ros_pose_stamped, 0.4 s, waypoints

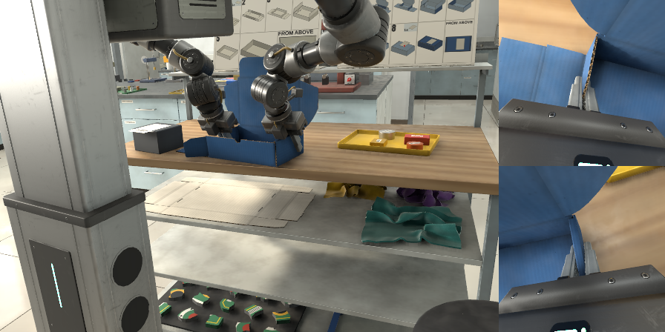R 537 -94 30, 56 -7 -83, -7 -100 4, 11. L 538 135 18, 51 -2 -86, -5 -100 0, 2. Base. Camera -507 -584 331, 81 50 -29, 51 -86 -5
right_pose: {position: {x: 0.5373, y: -0.0944, z: 0.0297}, orientation: {x: 0.955, y: -0.026, z: 0.293, w: 0.028}}
right_gripper: {position: 0.0107}
left_pose: {position: {x: 0.5377, y: 0.1354, z: 0.0181}, orientation: {x: 0.965, y: -0.022, z: 0.263, w: 0.006}}
left_gripper: {position: 0.0024}
base: {forward: 0.0000, left: 0.0000, turn_left: 0.000}

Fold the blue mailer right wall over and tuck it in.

right_pose: {position: {x: 0.5399, y: -0.0951, z: 0.0132}, orientation: {x: 0.950, y: -0.024, z: 0.309, w: 0.035}}
right_gripper: {position: 0.0073}
left_pose: {position: {x: 0.5374, y: 0.1357, z: 0.0083}, orientation: {x: 0.967, y: -0.025, z: 0.255, w: 0.007}}
left_gripper: {position: 0.0000}
